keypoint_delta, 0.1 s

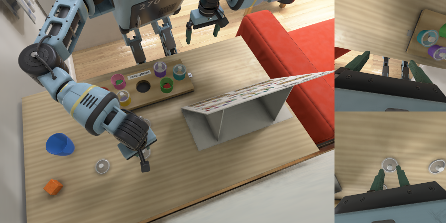R -97 681 159, 0 100 0, -82 0 -57, 33. L 137 591 603, 0 100 1, -94 0 -33, 110. Base. Camera 732, -1 91 41, 100 1 0

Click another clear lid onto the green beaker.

R501520501 L500500500
